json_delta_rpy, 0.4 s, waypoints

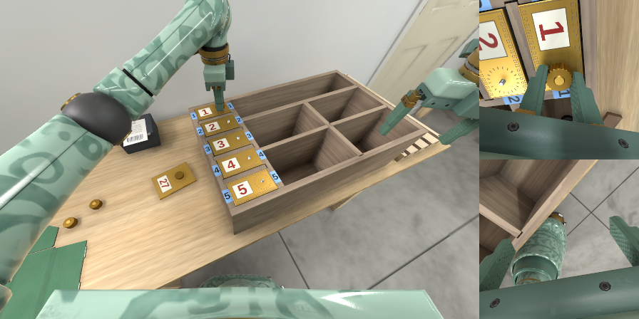R 427 -373 237, 0 1 -100, -21 -98 -1, 110. L 599 58 186, 0 -1 -100, 100 2 0, 27. Base. Head 0 54. Camera 171 0 500, 58 0 -81, 0 -100 0

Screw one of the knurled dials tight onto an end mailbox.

{"right": {"position": {"x": -0.2, "y": 0.0, "z": 0.2}}, "left": {"position": {"x": -1.4, "y": 0.0, "z": -2.5}, "rotation": {"roll": 0.0, "pitch": 0.5, "yaw": -10.5}, "grip": 0.15}, "base": {"forward": 0.1, "left": 0.0, "turn_left": 0.0}}
